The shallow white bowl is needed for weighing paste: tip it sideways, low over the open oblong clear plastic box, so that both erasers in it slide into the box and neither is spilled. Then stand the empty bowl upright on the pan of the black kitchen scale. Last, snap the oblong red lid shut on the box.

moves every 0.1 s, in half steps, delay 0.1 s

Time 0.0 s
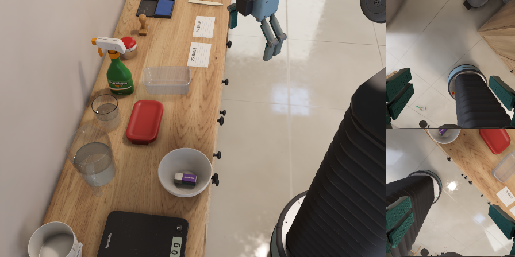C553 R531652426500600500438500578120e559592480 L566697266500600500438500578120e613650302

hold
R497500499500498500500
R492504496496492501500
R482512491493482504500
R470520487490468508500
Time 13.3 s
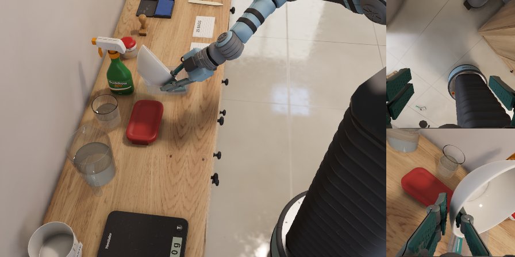C553 R476713450425567502464458583012e563652484 L566697266500600500438500578120e613650302

R504486401540490463500
R505482384542480469500
R506478382539470478500
R506474382533462486500
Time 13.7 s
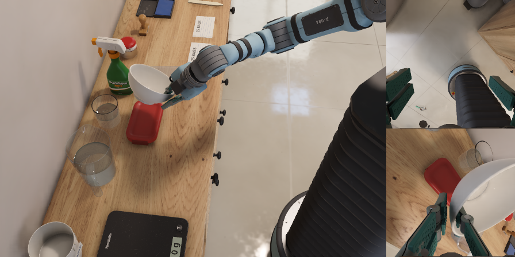C553 R477711430448583520442449564012e555676453 L566697266500600500438500578120e613650302

R505474386530456490500
R502474394527452493500
R499474399522452497500 L503498501
R494476403520452497500
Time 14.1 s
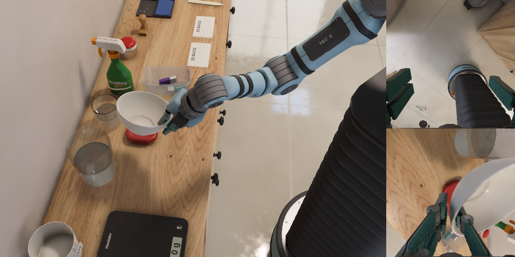C553 R478706405450583524422445528012e553680423 L566697265500600500438500578120e613650302

R491474406518450498500
R487472407517448500500
R485472406515448501500
R483472407515450499500
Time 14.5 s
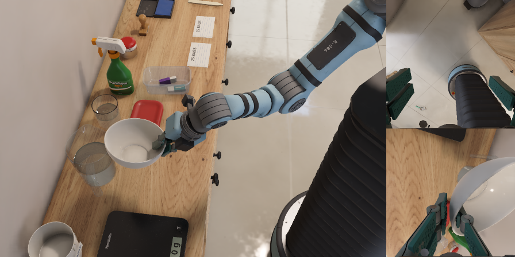C553 R476701384445582516417446488012e554676407 L566697265500600500438500578120e613650302

R480470405515450499500
R478470406513450502500
R477470409511452502500
R482474428507462502500
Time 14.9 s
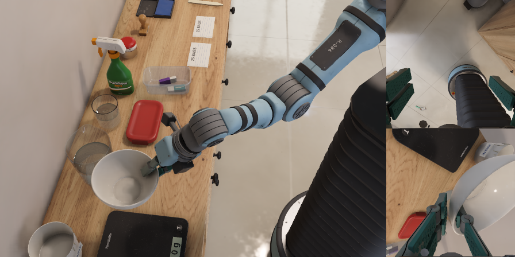C553 R471696363442582506427452451012e551666394 L566697265500600500438500578120e613650302

R488480453504474501500
R493488475501488502500
hold
hold
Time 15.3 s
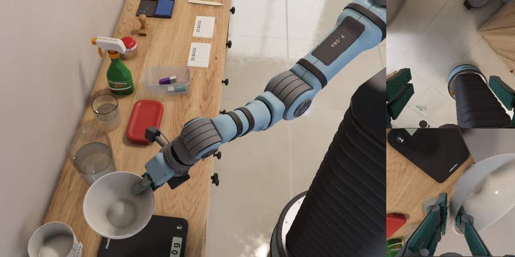C553 R468692352443582499439456434012e548656388 L566697265500600500438500578120e613650302

R501496502496500501500
hold
hold
hold
